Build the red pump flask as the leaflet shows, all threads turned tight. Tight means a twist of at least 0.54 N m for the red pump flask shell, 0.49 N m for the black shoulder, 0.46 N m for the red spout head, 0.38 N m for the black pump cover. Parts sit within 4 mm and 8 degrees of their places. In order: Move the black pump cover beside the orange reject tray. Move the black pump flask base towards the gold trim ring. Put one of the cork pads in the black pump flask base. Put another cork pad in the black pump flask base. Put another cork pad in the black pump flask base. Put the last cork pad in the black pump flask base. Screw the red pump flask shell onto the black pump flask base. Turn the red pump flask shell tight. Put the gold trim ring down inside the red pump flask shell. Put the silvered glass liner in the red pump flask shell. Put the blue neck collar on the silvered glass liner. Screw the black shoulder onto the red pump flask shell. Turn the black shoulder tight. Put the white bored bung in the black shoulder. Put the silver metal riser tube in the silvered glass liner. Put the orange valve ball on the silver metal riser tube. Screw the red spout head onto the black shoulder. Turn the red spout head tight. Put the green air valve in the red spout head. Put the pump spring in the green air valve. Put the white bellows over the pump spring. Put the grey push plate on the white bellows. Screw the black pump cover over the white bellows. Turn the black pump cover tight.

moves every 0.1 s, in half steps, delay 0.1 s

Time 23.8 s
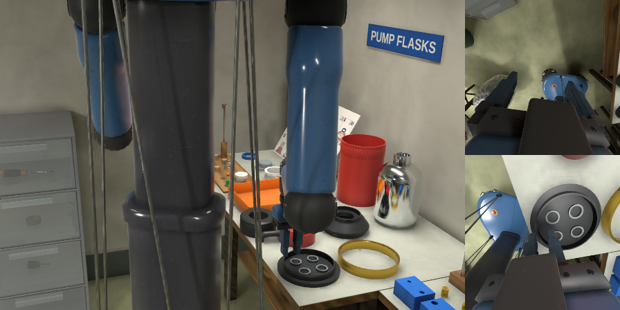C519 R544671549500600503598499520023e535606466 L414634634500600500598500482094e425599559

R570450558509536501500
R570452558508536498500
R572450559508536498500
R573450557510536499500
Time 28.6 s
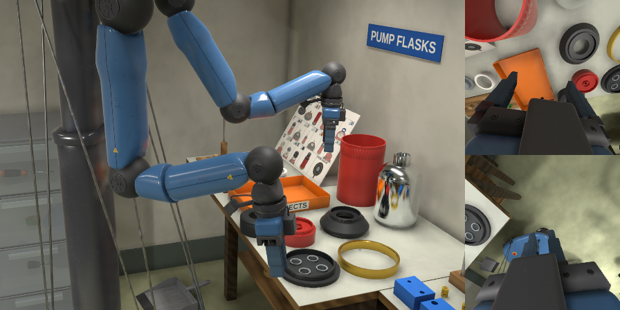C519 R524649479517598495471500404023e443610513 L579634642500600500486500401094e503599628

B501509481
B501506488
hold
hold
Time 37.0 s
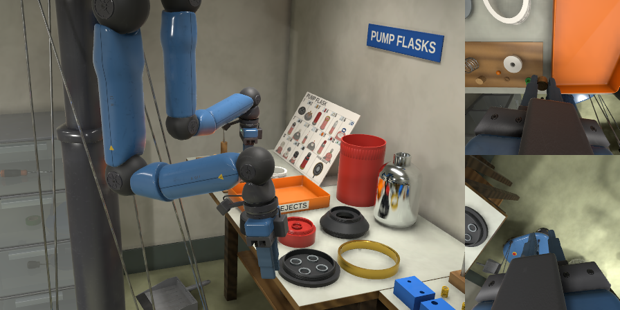C519 R522649479517598494468500405023e442610516 L514662676500600501508501400021e458610617

L533502401498540499500
L534500399498542499500
L536500400498542499500
L536500400498540499500
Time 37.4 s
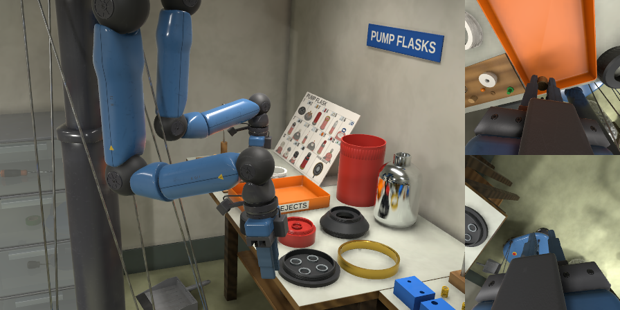C519 R522649479517598494468500405023e442610516 L522662654500600501476501403021e451610616

L536500400498540499500
L537500398497542501500
L537502398497542501500
L537502398498540499500
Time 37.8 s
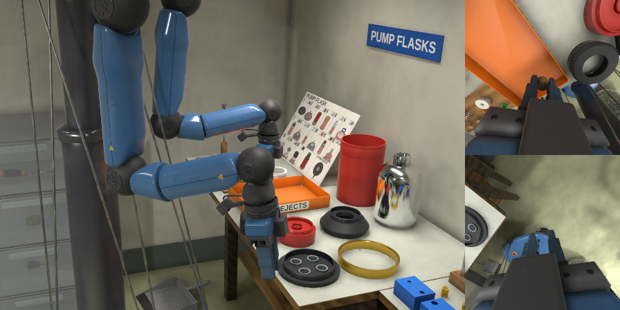C519 R521649479517598494468500405023e442610516 L529662632499600500447500415021e451610620

L537502398498540499500
L537504398498542499500
L537508398498540499500
L537514398497536501500
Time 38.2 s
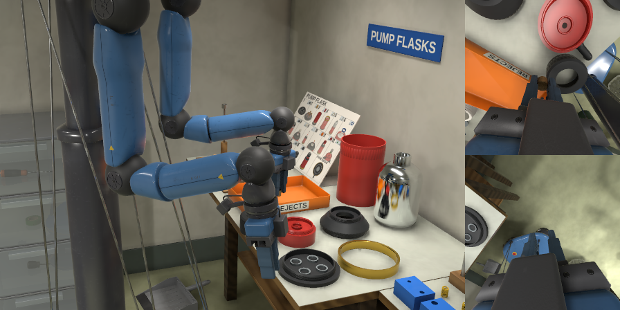C519 R522649479517598494468500405023e442610516 L537663610500600501424500435021e459610622

L537518398497534501500
L538522401498534499500
L538526401500532500500
L535530402500530500500
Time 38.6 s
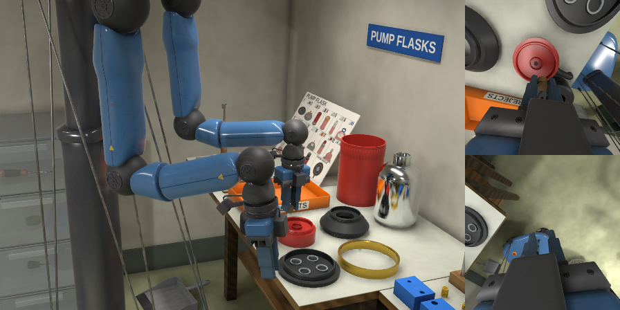C519 R522649479517598494468500405023e442610516 L544668588500600500409500458021e472610617

L535530402498532499500
L537530403498532499500
L535528406498530499500
L528522424498524499500
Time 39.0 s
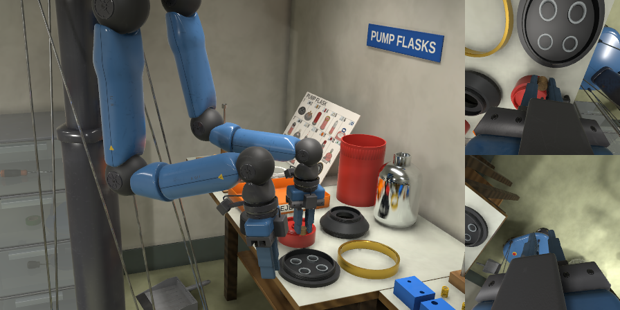C519 R522649479517598494468500405023e442610516 L552675567500600501402500480021e486606606

L520514444498518499500
L512506470
hold
L500500500
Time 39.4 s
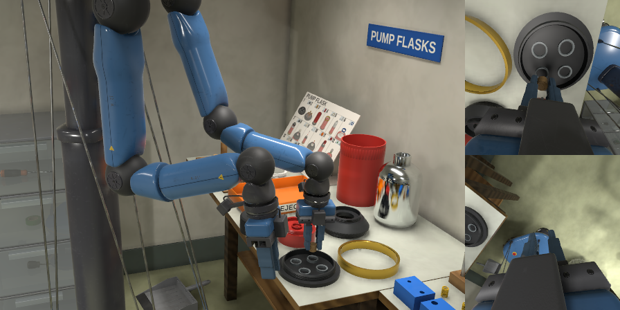C519 R522649478517598494468500405023e442610516 L555677556500600500400500491021e491603601

hold
hold
L502502497
L503506495
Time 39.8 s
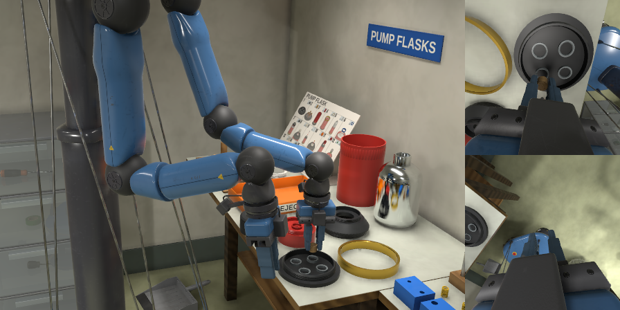C519 R522649479517598494468500405023e442610516 L555678557500600500400500491021e491603601

L502508497
L500508500
L500508500
L500510500
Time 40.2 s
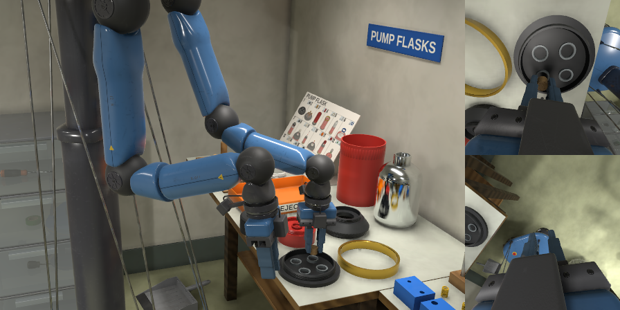C519 R522649479517598494468500405023e442610516 L556679556500600500400500491021e492603600

L500510500
L500510500
L500510500
L499510502
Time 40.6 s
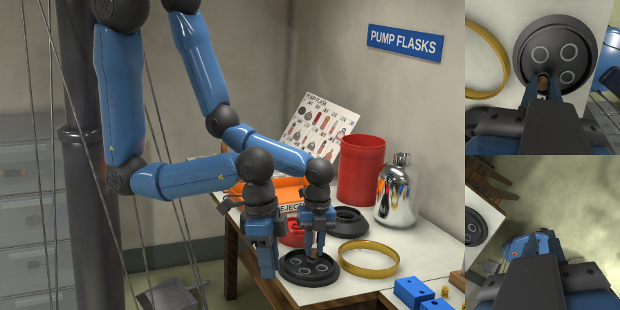C519 R522649479517598494468500405023e442610516 L556682556500600500400500491021e492603600

L500508500
L500508500
L498510499
L498510499
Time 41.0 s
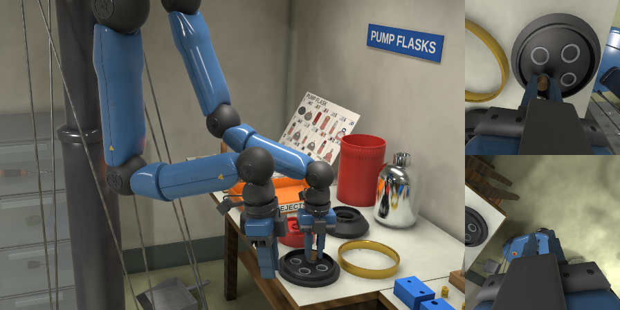C519 R521649479517598494468500405023e442610516 L556684556500600500400500491021e493602600

L500504500
hold
hold
L500502500500502500510
L500502500500502500508
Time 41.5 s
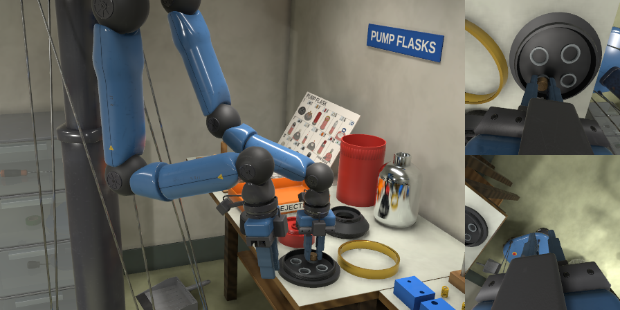C519 R521649479517598494468500405023e442610516 L556684556500600500400500491021e493602600

hold
hold
hold
hold
